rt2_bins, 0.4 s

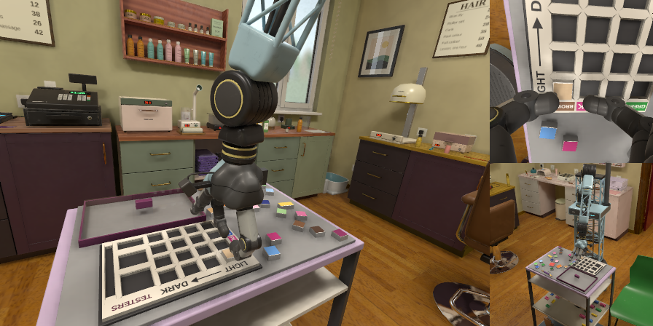R 616 248 46, 7 -2 -100, 99 -15 7, 28, tips 0 -27 158, 30 121 160, 0 24 160, -30 124 158. Base. Camera 301 490 329, 73 -62 -28, -62 -78 8

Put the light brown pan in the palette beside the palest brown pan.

0 193 102 134 130 135 136 209 128 128 128 128 129 127 128 128 128 128 129 127 128 128 128
